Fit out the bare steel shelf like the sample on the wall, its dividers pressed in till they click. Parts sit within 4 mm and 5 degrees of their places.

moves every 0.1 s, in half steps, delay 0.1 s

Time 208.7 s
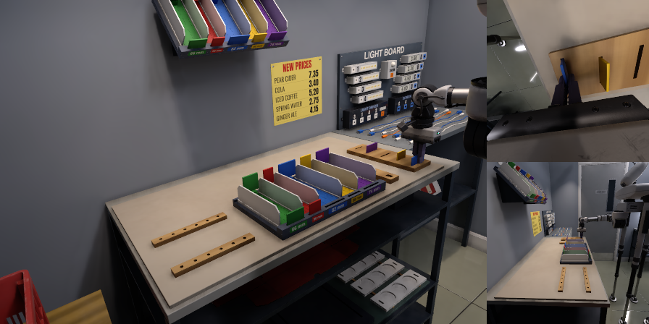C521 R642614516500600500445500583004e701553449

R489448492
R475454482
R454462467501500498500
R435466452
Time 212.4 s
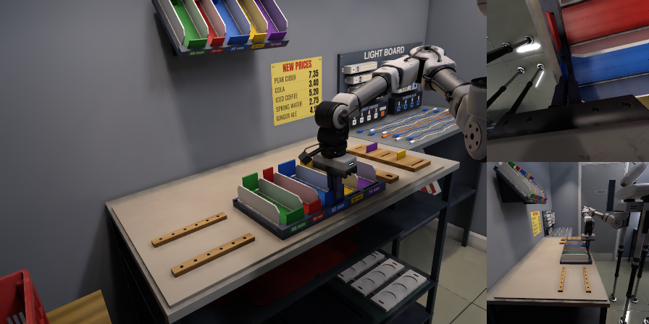C521 R552607451506600505444499583004e625528492

R502510501493500510500
R501512503494498508500
R501510503
R500510500499498502500
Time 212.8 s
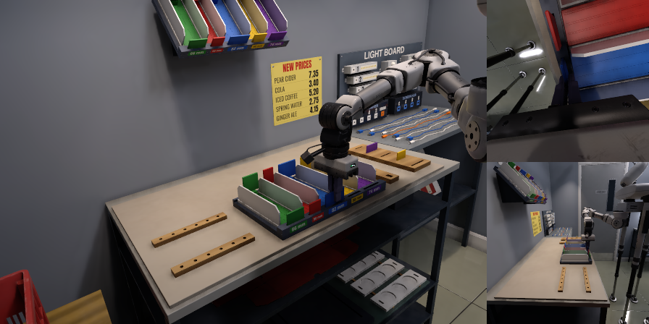C521 R552609451501600501444500583004e630531492

R500508500499496502500
R500504500499498502500
hold
hold
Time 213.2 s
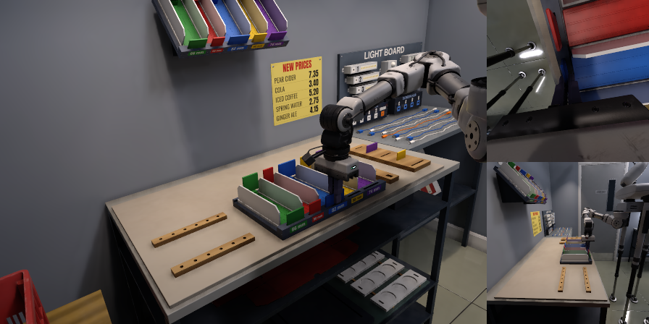C521 R552610450500600500443500582004e630532492

R500500500500500500500
hold
hold
hold
R500500500500500500510
R500500500500500500505
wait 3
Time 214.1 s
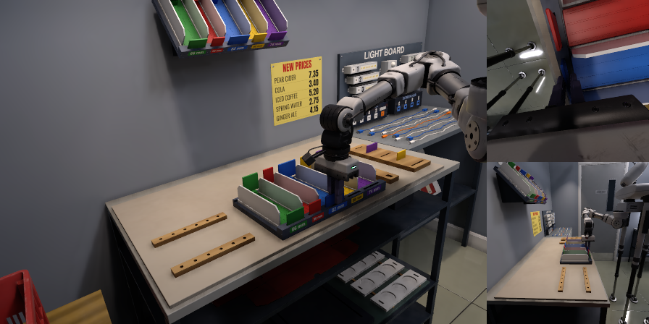C521 R552610450500600500443500582013e630532492

hold
hold
hold
R499486502500500500512
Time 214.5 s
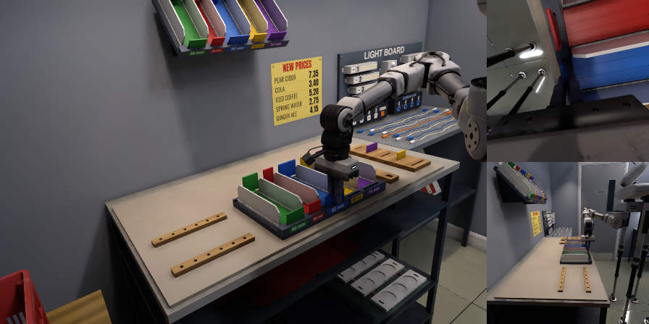C521 R552610450500600500443500582008e630532492

R501472503
R502462501
R500458500
R500458500
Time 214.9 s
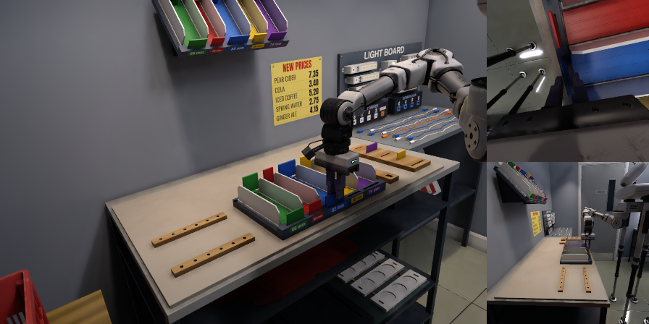C521 R553605451500600500443500582020e632529492

R502464501
R510474510
R524482524500500500504
R546490545
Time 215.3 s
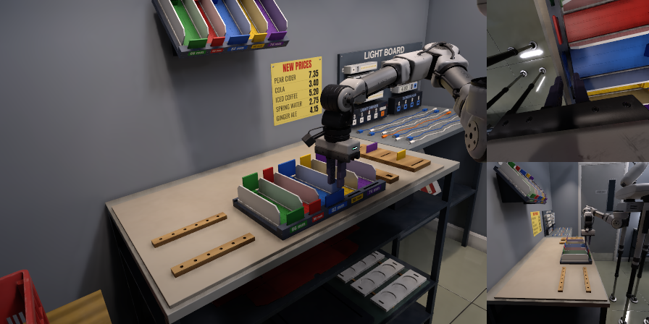C521 R553597452500600500443500582020e634526490

R564494563
R576498574
R579502576
R579504576
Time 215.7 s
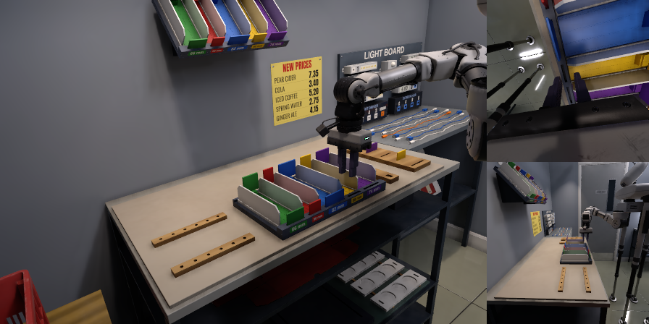C521 R566595464499600500443500582024e654529486

R580506579
R580506579500502500500
R580506579
R580508579
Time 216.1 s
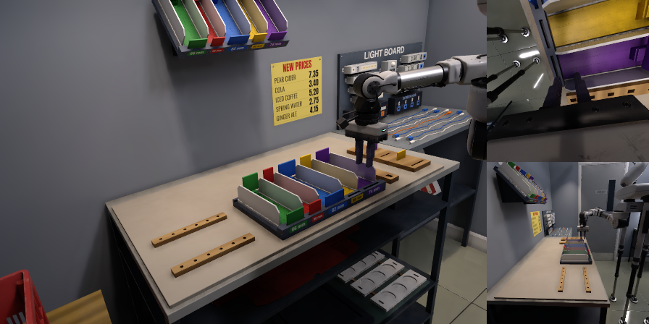C521 R584596481499600500443500582024e674534476

R579510578
R578512580501502498500
R580514579
R580514579
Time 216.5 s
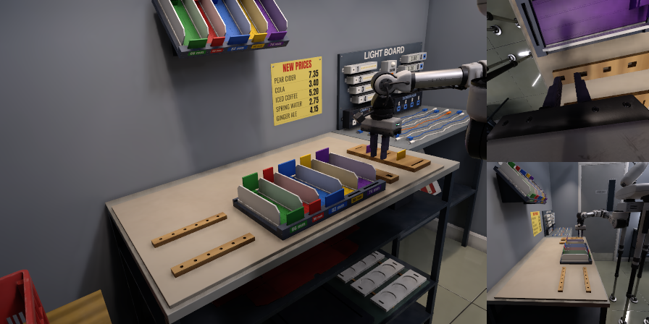C521 R603599500499600499444500583024e688539465

R580514579
R579514578
R579514578
R572514573
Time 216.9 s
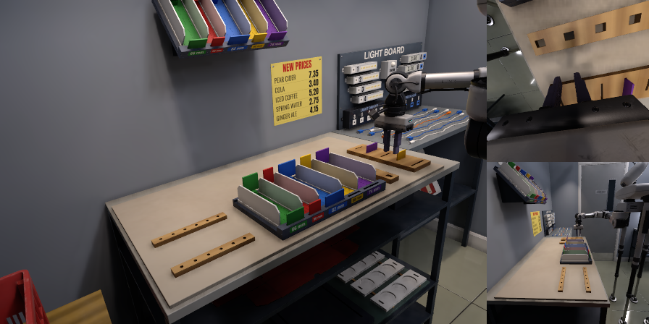C521 R618602515499600499444500583024e692542462

R562512562501502498500
R544512546
R526510528
R511504513
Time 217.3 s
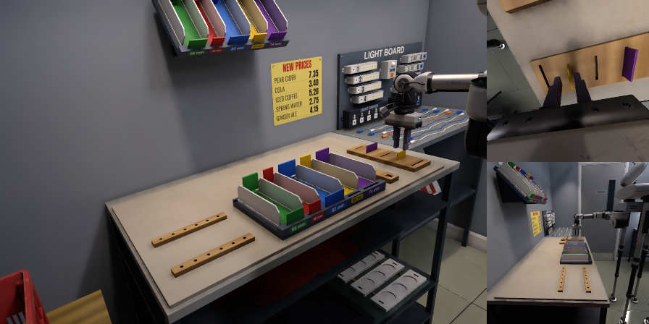C521 R633605529500600499445501584024e692544461

R504500505
hold
hold
R498522499
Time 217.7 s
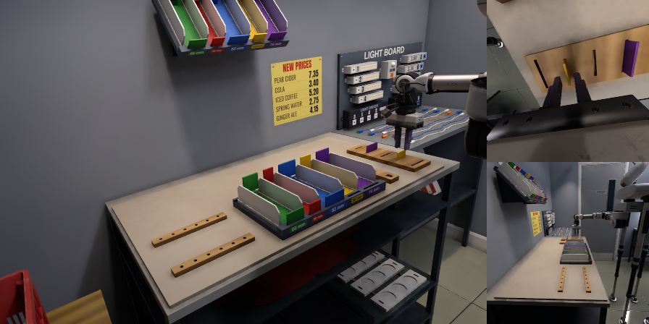C521 R634605530500600499445501584024e692544461

R498544499
R500546500
R500532500
R500518500
